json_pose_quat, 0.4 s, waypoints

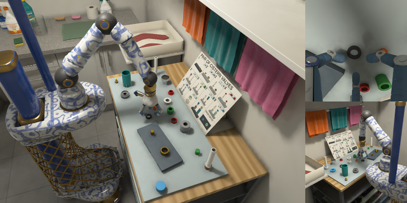R 456 -133 887, 0 -1 -100, 97 26 0, 48, tips 0 -32 133, 28 16 133, -28 16 133. Base. Camera 195 -955 1815, 23 68 -70, 95 -31 0
{"arm": {"position": [0.456, -0.133, 0.887], "rotation": [0.004, 0.609, 0.793, -0.002], "gripper": 0.048, "thumb": [0.000, -0.032, 0.133], "index": [0.028, 0.016, 0.133], "middle": [-0.028, 0.016, 0.133]}, "base": [0.000, 0.000, 0.000]}

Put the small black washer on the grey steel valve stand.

{"arm": {"position": [0.447, -0.130, 0.887], "rotation": [0.001, 0.608, 0.794, -0.003]}}
